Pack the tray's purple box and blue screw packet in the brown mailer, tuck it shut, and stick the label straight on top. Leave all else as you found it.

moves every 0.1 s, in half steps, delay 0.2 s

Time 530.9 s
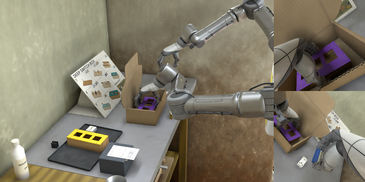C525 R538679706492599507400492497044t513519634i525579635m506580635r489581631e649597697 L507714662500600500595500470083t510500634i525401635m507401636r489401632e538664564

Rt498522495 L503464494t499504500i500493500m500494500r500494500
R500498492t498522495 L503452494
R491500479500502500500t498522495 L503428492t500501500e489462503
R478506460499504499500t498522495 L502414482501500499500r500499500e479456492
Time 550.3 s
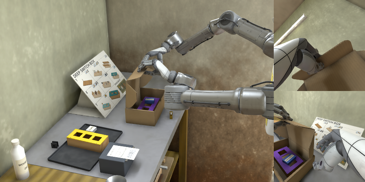C525 R514681704480584449403474496043t514521634i525581635m507581635r488582631e619615693 L500665661407525528524597493000t518456633i524443636m507442635r489441631e534656562

L497520497504500516500t503473487r500502499
L497514497503500509500t503473487
Lt503473487
Lt502473487
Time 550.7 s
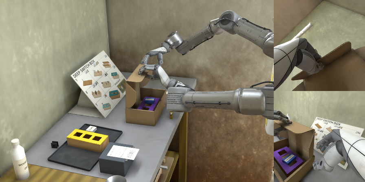C525 R514681704480584449403474496043t514521634i525581635m507581635r488582631e619615693 L500668662405512529512599497000t517457633i522443636m506442635r489442631e536658564

Lt502472487r500501500
Lt502472487
Lt502472487
Lt502472487
R499498499 Lt502472487r500502499
R499500499 Lt502472487
Lt501472487
Lt501472486r500501500
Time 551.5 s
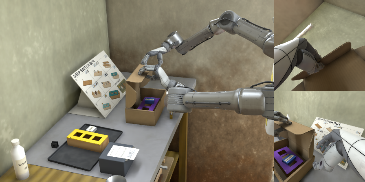C525 R514681704480584449403474496043t514521634i525581635m507581635r488582631e619615693 L500668662405511529511599497000t517457634i522443636m506442635r489442631e537659564

Lt501472486
R502498496t500498500i500502500m500502500r500501500 Lt501476489i500518492m500507497
R509500495500504500500t499496500i500504500m500504500r500504500 L507508496499500499500t500490496i501507497m500503498r500501500
R517502492500506500500 L517514495499504496500t500501500i499500500m500499500r500500499
R517502492e521506510 L516518496496504493500i497500500r500499500
Re508514506 L509516497497502491500i499500500
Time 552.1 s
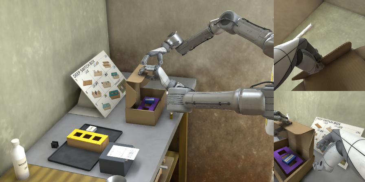C525 R514682704479584450403475497047t513519634i525583635m507583635r488583631e620615693 L500668661405511529511599497000t517457634i525442636m506442635r489442631e537659564

R503498497 L501518499496500490500t500501500i499501499m500501499r500499500
L499520499496500487500t500502500i499501499m500500499r500498499
L497520500495500483500t499506500i499497498m500498498r500494499
L497518500493500481500t499509500i500495497m500496498r500491499
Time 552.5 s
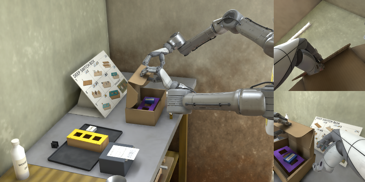C525 R517682703478584450403474499051t513517634i525584635m507585635r488585631e624615695 L503671661406516531516599495006t517459634i522437637m506437637r489439632e536660563

L497518497493500481500t498513499i502492496m501494497r500489500
L497516497493500481500t498512500i502490497m501492497r500490500
L499512499495498480500t498510500i503488498m501492497r500490501
R503498497 L501508499493500481500t499509501i503488499m501492498r500492500
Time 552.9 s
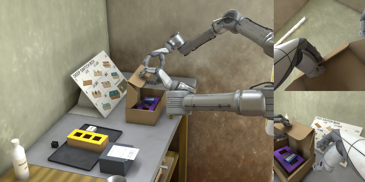C525 R516682703479584450403474499051t513517634i525584635m507585635r488585631e624615695 L503675661409529530528596491031t515472634i523425634m506423636r489427631e535661561

L502494490495500483500t498509500i502487499m501491499r500490500e490486493
L500476480495500486500t499508500i501488500m501492500r500489499
L501450463495500483500i500498502r500491500
L500430448495500480500i499504503
